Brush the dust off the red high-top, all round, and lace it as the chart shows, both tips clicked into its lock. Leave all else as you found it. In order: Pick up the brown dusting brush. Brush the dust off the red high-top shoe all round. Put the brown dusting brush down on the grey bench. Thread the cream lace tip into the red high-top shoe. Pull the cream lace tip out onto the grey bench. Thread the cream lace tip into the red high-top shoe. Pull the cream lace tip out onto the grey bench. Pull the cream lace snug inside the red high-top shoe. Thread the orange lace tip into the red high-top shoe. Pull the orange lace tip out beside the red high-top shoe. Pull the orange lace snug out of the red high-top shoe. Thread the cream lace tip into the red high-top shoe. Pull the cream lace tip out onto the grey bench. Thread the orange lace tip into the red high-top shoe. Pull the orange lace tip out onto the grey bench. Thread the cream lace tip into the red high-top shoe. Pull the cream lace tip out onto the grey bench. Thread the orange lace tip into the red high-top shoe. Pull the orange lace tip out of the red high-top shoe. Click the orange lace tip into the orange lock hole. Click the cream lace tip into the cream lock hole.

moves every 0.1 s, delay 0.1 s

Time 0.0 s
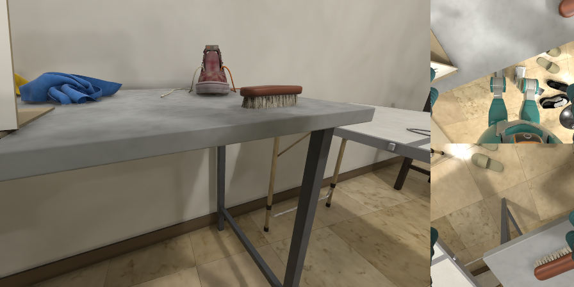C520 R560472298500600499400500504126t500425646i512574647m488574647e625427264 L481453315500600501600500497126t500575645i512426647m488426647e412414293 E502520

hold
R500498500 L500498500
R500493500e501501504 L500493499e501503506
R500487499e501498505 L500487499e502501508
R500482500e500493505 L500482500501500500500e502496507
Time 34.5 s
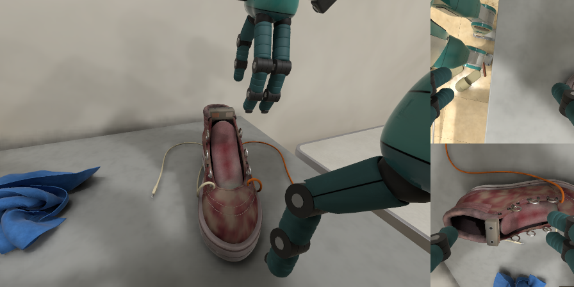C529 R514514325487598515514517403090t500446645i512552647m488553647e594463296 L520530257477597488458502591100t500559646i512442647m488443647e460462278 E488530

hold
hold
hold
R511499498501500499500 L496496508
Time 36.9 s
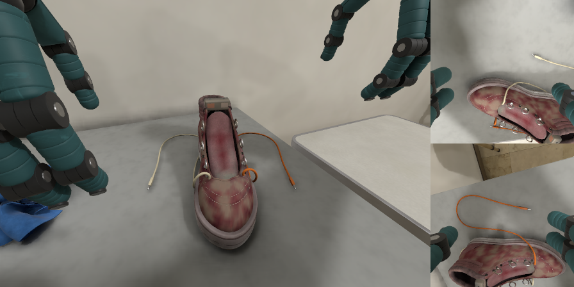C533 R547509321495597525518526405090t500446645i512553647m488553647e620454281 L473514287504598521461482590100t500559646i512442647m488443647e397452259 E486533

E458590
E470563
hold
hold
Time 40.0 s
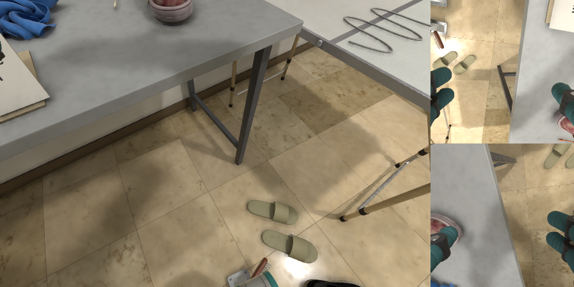C557 R528502333491597524537525410090t500446645i512553647m488553647e608446309 L462507286500598521444483581100t500559646i512442647m488443647e393444243 E475557

hold
hold
R504509498499497499500t500507500i500496500m500496500 L497510496498499500500t500493500i500503500m500504500
R510520495497494497500i500495500m500495500 L494521490497498500500t500485500i500511500m500512500
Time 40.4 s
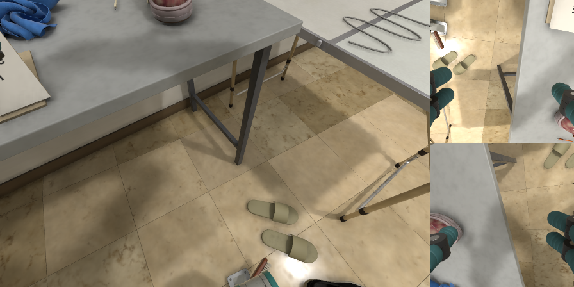C557 R528502333491597524537526410090t500446645i512553647m488553647e608446309 L462507286500598521444482581100t500559646i512442647m488443647e393444243 E475557

R517534493495491496500t500506500i500495500m500495500 L490534483495497499500t500487500i500511500m500512500
R520544491494488495500t500502500i500496500m500495500 L487544479493496499500t500493500i500511500m500512500
R523550489493486494500i500497500 L486550477492495500500t500497500i500511500m500510500
R523550489493486495500 L486550477492495500500t500498500i500505500m500505500
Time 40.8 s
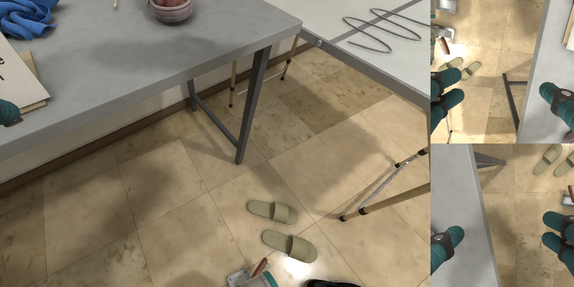C557 R534515330493598516549518415078t500453645i512547647m488548647e611450307 L458520280500599514441489580075t500546646i512453647m488455647e390452240 E475557

R524550490493486495500t500503500i500495500m500495500 L486550476493495499500t500495500i500505500m500504500
R524550488492487496500t500501500i500499500m500499500 L485550475493495500500t500502500m500503500
R521549485493489497500t500504500i500496500m500496500 L482547474495497500500t500488498i500514498m500513498
R518549480495492499500t500499500i500502500m500502500 L479546472497498500500t500498500i500502500m500502500
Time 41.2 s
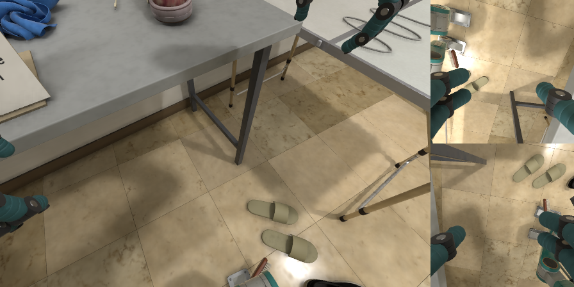C557 R544536325498600504566505425073t500454645i512544647m488544647e615457305 L451542269500600503435498576066t500543646i512460647m488461647e387465235 E475557

R514547475497495500500 L477543470t500484498i500510499m500509499
R511545470499498501500 L477542469t500501501i500495501m500495501
R510545468500500502500i500501500 L476542468e490513469
R510545468499500502500 L476541469
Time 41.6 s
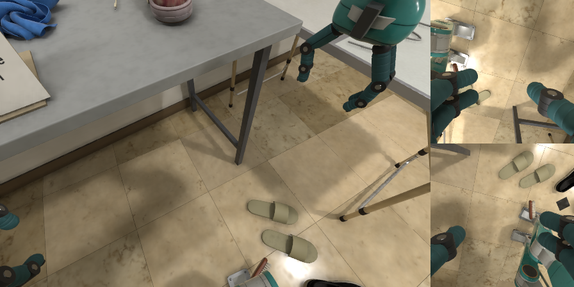C557 R551557315498600499572500431074t500454645i512545647m488545647e618465302 L442561257500600500434500575048t500533645i512468646m488468646e382473222 E475557

R509545468499500502500 L476541469500500500500t500503500m500497500
R509546467499500502500 L475542468
R510545467499500503500 L475542469
R511545468 L477540470
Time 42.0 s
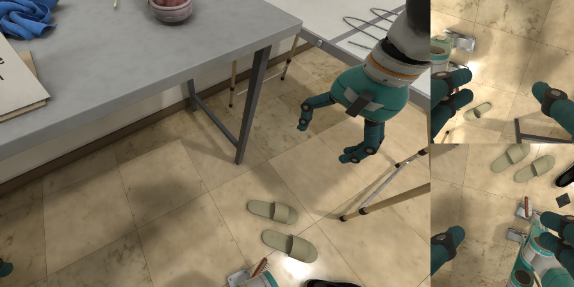C557 R555576300495600497572502431075t500453645i512545647m488545647e620476298 L431579243500600500434500575060t500539646i512462647m488462647e379479210 E475557

R510545469500500502500 L482531476
R510545467499500502500 L487522483
R510545467499500502500 L493511492
R510543469499500502500 L498504497
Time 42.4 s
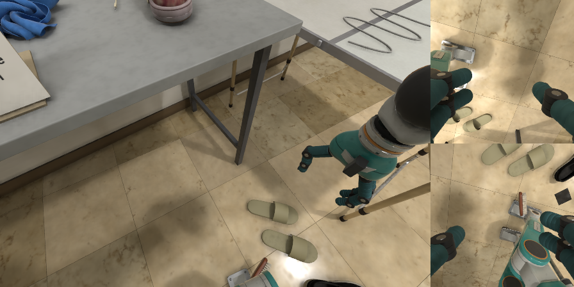C557 R558593288492600496572503431075t500453645i512545647m488545647e621489291 L423592233500600500434500575060t500539646i512462647m488462647e379483201 E475557

R508534475
R506523483500500501500
R503512491500500501500
hold
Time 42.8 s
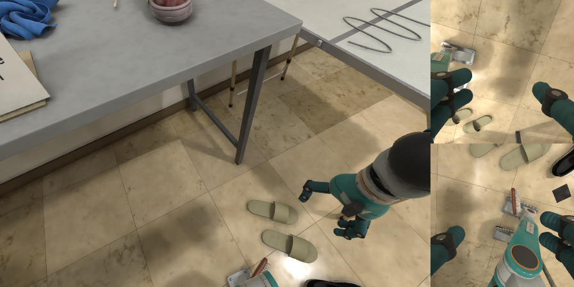C557 R562611275490599495572504431075t500453645i512545647m488545647e620499284 L422594232500600500434500575060t500539646i512462647m488462647e379483201 E475557

hold
R500500501
hold
R501503499e498501504 L501503499
R501507496499500500500e497505507 L501508497499500499500e498508501
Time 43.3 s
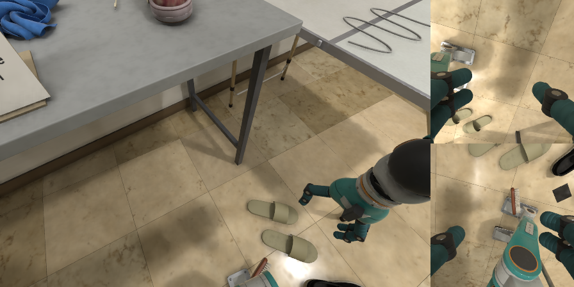C557 R562612275489599495572504431075t500453645i512545647m488545647e620500284 L422594232500600500434500575060t500539646i512462647m488462647e379483201 E475557

R502512496499500499500e497510508 L502513496e496515502
R501516497499500499500e498515508 L501516498499500500500e494520502
R501520499e498519509 L500519499e494524502
R500523500e498522509 L499523500500500500500e494526502
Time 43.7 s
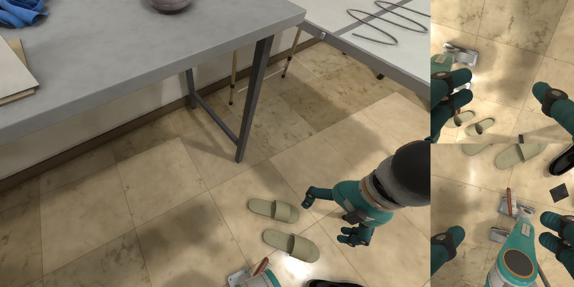C557 R563611273491599493572502431075t500453645i512545647m488545647e619497287 L423594230501600498434502575060t500539646i512462647m488462647e378482202 E475557

R499525500e498524507 L500525501e495528502
R499524501e498524507 L500524501e496528501
R500521502e500522506 L499521501e495525500
R500519502e501521505 L499519501e495523500
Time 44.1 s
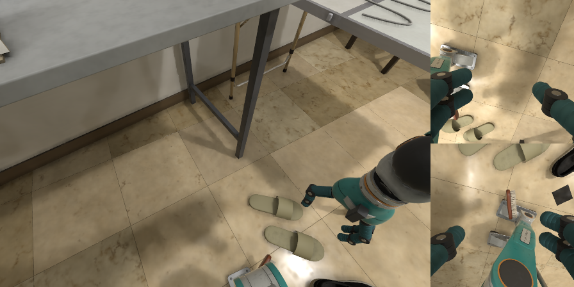C557 R563609274490599493572502431075t500453645i512545647m488545647e617495292 L422592231501600498434502575060t500539646i512462647m488462647e375482204 E475557

R499520501e500521505 L500519501e496523500
R499520501e500521505 L499520501e497523500
R499521502e500521504 L499521501e497523500
R499520502e500521503 L499520501e498522499
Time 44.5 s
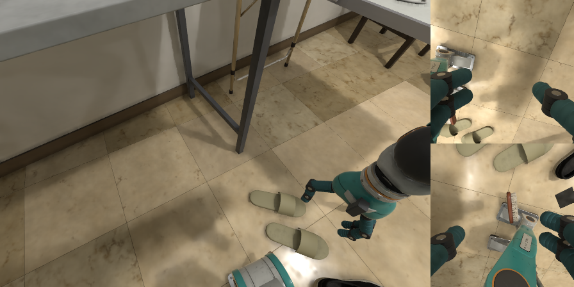C557 R562607275490599493572502431075t500453645i512545647m488545647e617494295 L422590233501600498434502575060t500539646i512462647m488462647e373482205 E475557

R499519501e500519503 L500518501e498521499
R500518500e500519503 L500518500501500500500e498521500
R500520501501500501500e500520503 L500520501e498522500
R500522502e499521503 L499522501e499523500
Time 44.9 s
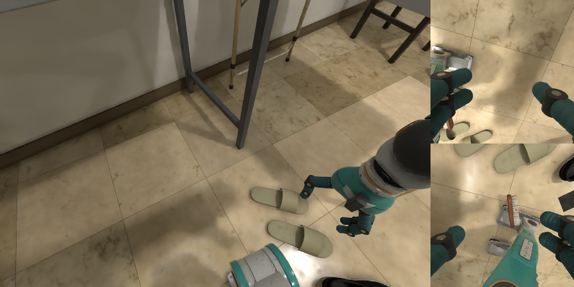C557 R561605277490599493572502431075t500453645i512545647m488545647e616492298 L421588235501600499434502575060t500539646i512462647m488462647e371480206 E475557

R500521501e499521502 L499521501e499523499
R499521501e499521502 L499520501e499522499
R499521501e499521502 L500521500e500522500
R500520501e499520502 L500520500e500522500
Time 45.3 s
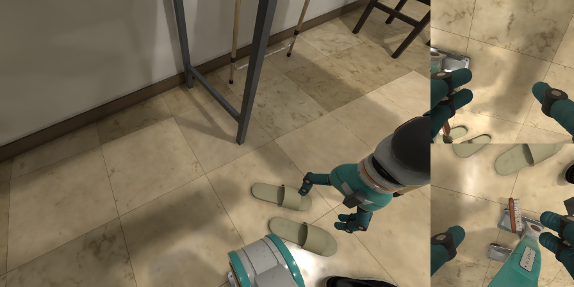C557 R560605279489599494572504431075t500453645i512545647m488545647e615491300 L420588236501600499434501575060t500539646i512462647m488462647e370481207 E475557

R500520500e499520502 L500520501e500522500
R500521500e499520502 L500520501e500522500
R499521500e499520502 L500521501e500522500
R499521501e498521502 L500522501e500523500
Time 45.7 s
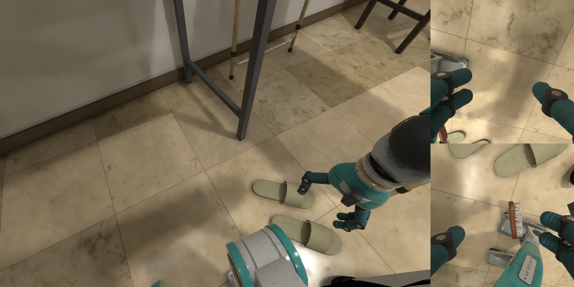C557 R560606279489599494572503431075t500453645i512545647m488545647e614492301 L420588237501600499434502575060t500539646i512462647m488462647e370481207 E475557

R500520501e499520502 L500520501501500501500e499522500
R500521501e499520502 L500520500e499522499
R500521501e499521502 L500520500e499522499
R499521501e499521503 L499521500e499522499
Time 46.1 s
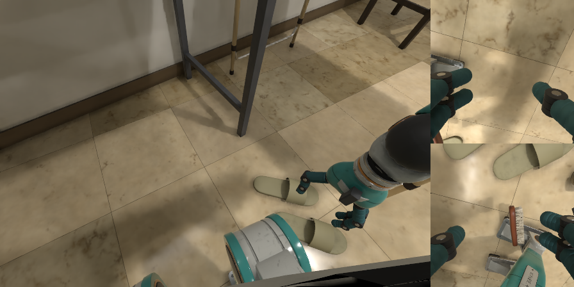C557 R560606280489599494572504431075t500453645i512545647m488545647e614492303 L420588237500600500434500575060t500539646i512462647m488462647e370482208 E475557

R500519500e499520504 L500520500e499521499
R500517500e500518504 L500517500e498520499
R500512501501500500500e501514504 L499511501e497515499
R499507501e500509503 L499507501e498509498
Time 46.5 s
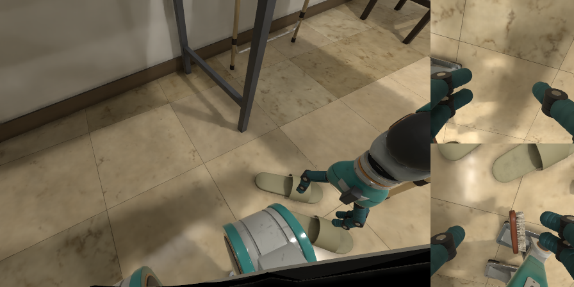C557 R560605280489599494572504431075t500453645i512545647m488545647e613492304 L420587237500600500434500575060t500539646i512462647m488462647e369483207 E475557

R499503501 Le500505498
hold
hold
hold
E625500
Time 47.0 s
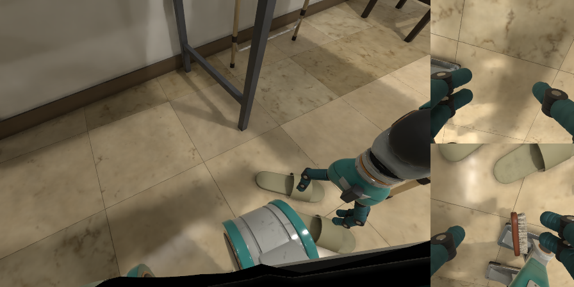C557 R560604281490599495572504431075t500453645i512545647m488545647e613492305 L420586238500600500434500575060t500539646i512462647m488462647e369483207 E475557

hold
hold
hold
hold
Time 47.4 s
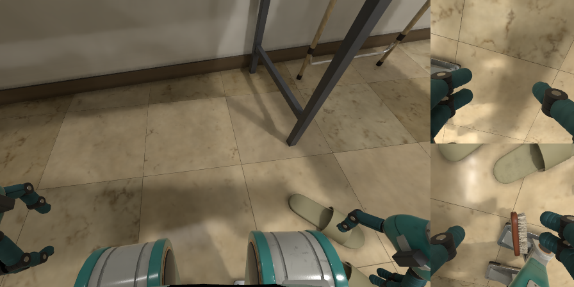C557 R573604254488599499540504408075t500453645i512545647m488545647e632492256 L427586269500600500468500595060t500539646i512462647m488462647e368483260 E498557

hold
R498506497499500502500t500503500i500498500m500498500
R494513494498499504500t500514499i500489499m500489499
R491521491497498506500t500504500i500497500m500497500
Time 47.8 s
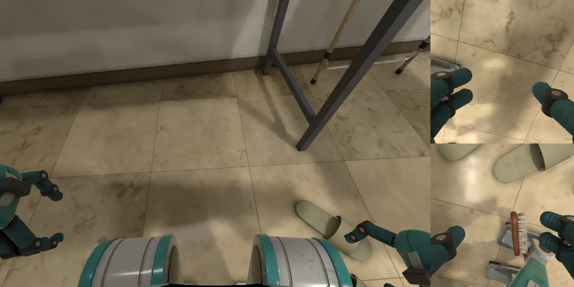C557 R573605251487599499536504407074t500454645i512545647m488545647e632492251 L428586272500600500472500596060t500539646i512462647m488462647e369483265 E500557

R488526488495498507500t500516498i500487499m500487499
R487529486495498508500t500496501i500502501m500502501
R486530487495498509500
R486529487495498509500t500492501
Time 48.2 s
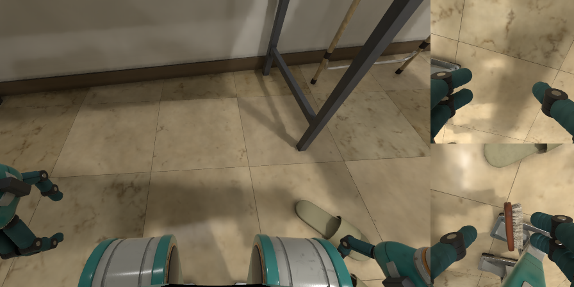C557 R568615246477597493538502408052t500466645i512535646m488536646e628500251 L428586272500600500472500596060t500539646i512462647m488462647e369483265 E500557

R486529487495498509500
R487529486495498508500
R487528487495498508500
R489523490496498507500
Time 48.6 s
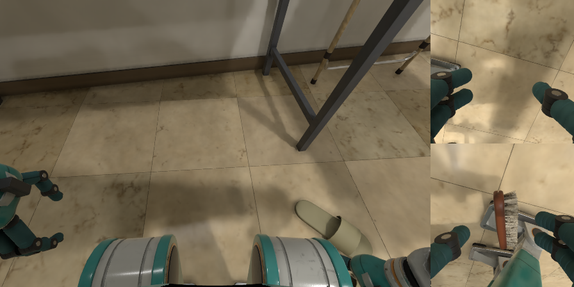C557 R562628240465593485540501409065t500458646i512541647m488541647e620509255 L428586272500600500472500596060t500539646i512462647m488462647e369483265 E500557

R493516494497499505500
R497508497
hold
R499500499
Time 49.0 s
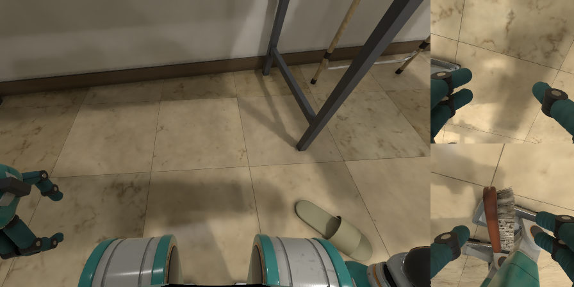C557 R558635237458589481542500409066t500458646i512541647m488541647e612515260 L428586272500600500472500596060t500539646i512462647m488462647e369483265 E500557

hold
hold
R498504500500499500500
R496509500
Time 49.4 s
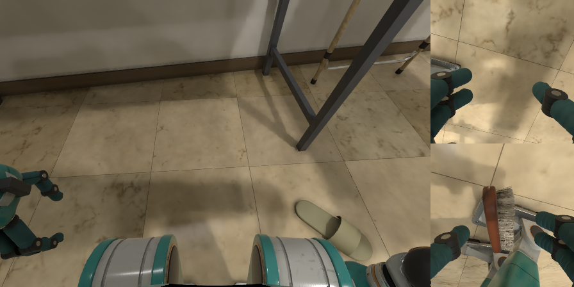C557 R558635237458589481542500409066t500458646i512541647m488541647e612515260 L428586272500600500472500596060t500539646i512462647m488462647e369483265 E500557

R495513500
R494516499500500499500
R494515498
R494513498
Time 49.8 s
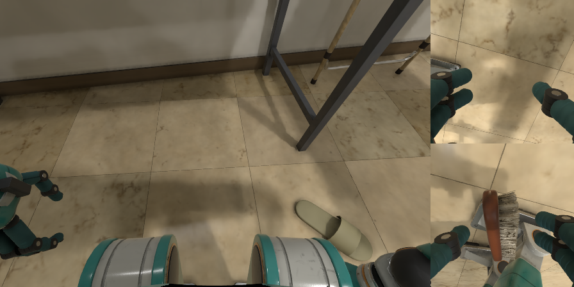C557 R556640237459589481543500410066t500458646i512541647m488541647e607519260 L428586272500600500472500596060t500539646i512462647m488462647e369483265 E500557

R495511498
R495509498
R497506498
R499504499
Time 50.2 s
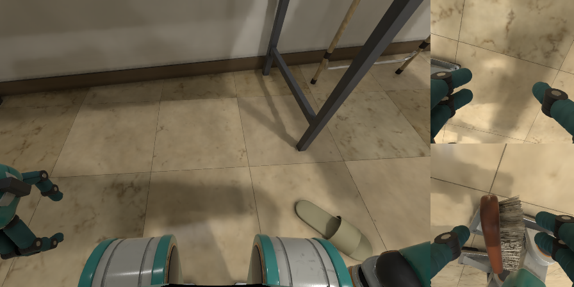C557 R553645236459589481543500410066t500458646i512541647m488541647e601523259 L428586272500600500472500596060t500539646i512462647m488462647e369483265 E500557

hold
hold
hold
Rt500505500i500495500m500495500
hold
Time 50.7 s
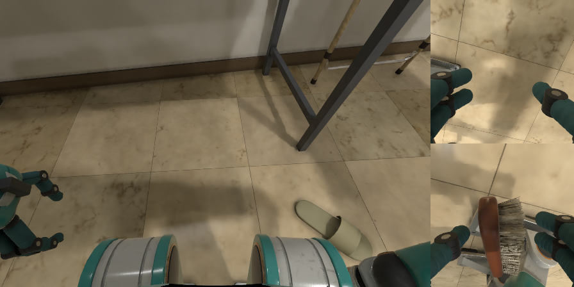C557 R553646236459589481543500410065t500458646i512541647m488541647e600523259 L428586272500600500472500596060t500539646i512462647m488462647e369483265 E500557

Rt500505500
Rt500505500i500495500m500495500
Rt500505500i500495500m500495500
Rt500505500i500494500m500494500
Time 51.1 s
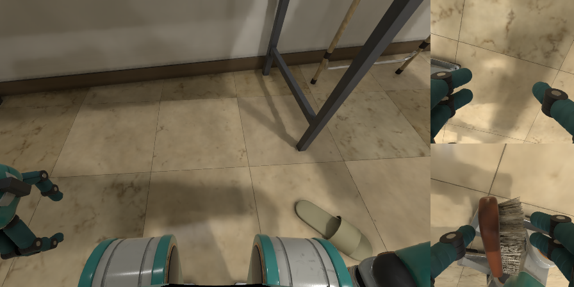C557 R553646236459589481543500410053t500465646i512535647m488535647e600523259 L428586272500600500472500596060t500539646i512462647m488462647e369483265 E500557

Rt500505500i500494500m500494500
Rt500506499i500494499m500494499
Rt500506499i500494499m500494499
Rt500505500i500494500m500494500
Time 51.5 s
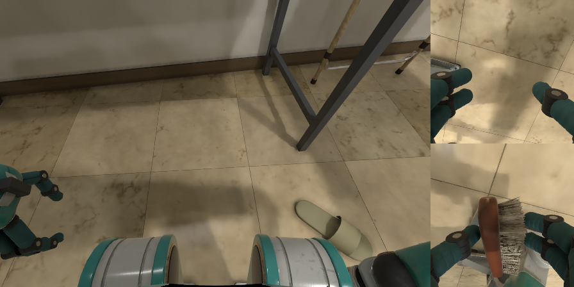C557 R553646236459589481543500410042t500470646i512529647m488529647e600523259 L428586272500600500472500596060t500539646i512462647m488462647e369483265 E500557

Rt500504500i500495500m500495500
Rt500501500i500499500m500499500
Rt500508497i500494498m500494498
Rt500517494i500488496m500488496
Rt500522492i500484495m500484495
hold
Ri500483495m500483495
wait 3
R502498501t500528488i500478492m500477492
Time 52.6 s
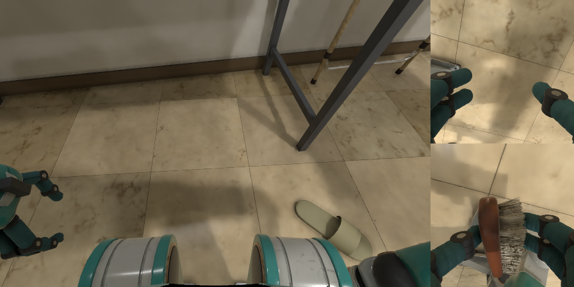C557 R553646236459589481543500410032t500475645i512524646m488524646e600523259 L428586272500600500472500596060t500539646i512462647m488462647e369483265 E500557

R505496502t500530486i500476491m500476491
R509493505m500475491
R513490506t500530486
R519489509
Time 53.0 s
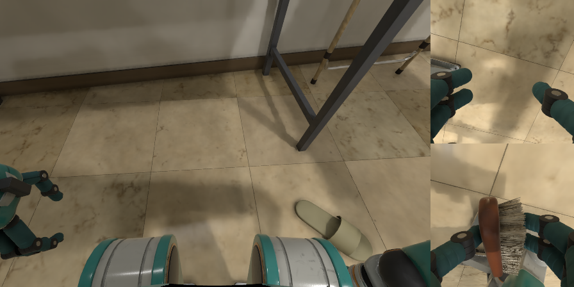C557 R556644237459589481543500410032t500476645i512524646m488524646e602522260 L428586272500600500472500596060t500539646i512462647m488462647e369483265 E500557

R523490511
R526490512
R528490513
R528488514
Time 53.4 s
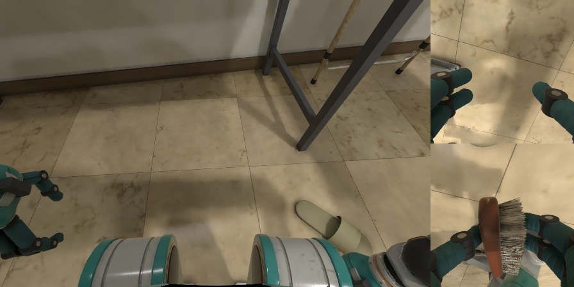C557 R566639242459589481543500410031t500476645i512524646m488524646e608516264 L428586272500600500472500596060t500539646i512462647m488462647e369483265 E500557

R526485514500500499500
R522478513502500496500
R516469513503500493500
R513463513504500491500
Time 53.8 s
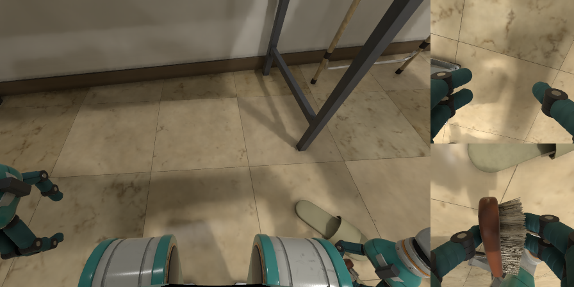C557 R576633247462591482543500410031t500476645i512524646m488524646e616508268 L428586272500600500472500596060t500539646i512462647m488462647e369483265 E500557

R510460515505500490500e531465487
R510459514505500490500
R510460513505500490500
R507469511504500492500
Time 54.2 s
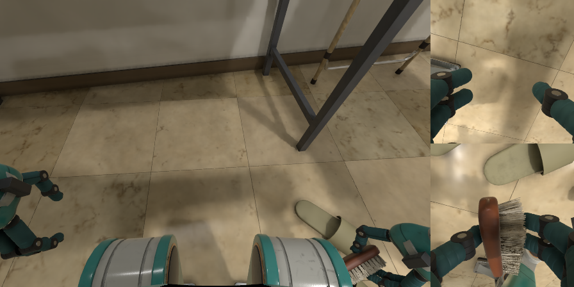C557 R582614254477597489543500410031t500476645i512524646m488524646e629493264 L428586272500600500472500596060t500539646i512462647m488462647e369483265 E500557

R504479507503500495500
R502489504
hold
R500500500500501500500
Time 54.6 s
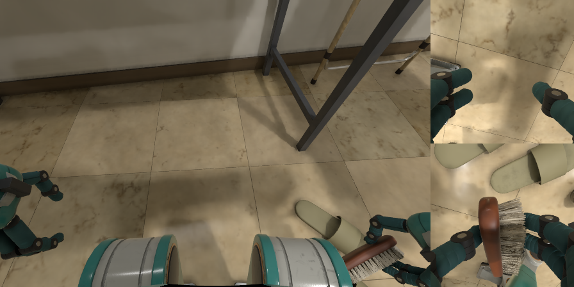C557 R584606257484598492543500410031t500476645i512524646m488524646e633486263 L428586272500600500472500596060t500539646i512462647m488462647e369483265 E500557

hold
R500500500500500500500
hold
R500498500 L500498501
R500494500e499493501 L500494501501500500500e500494497
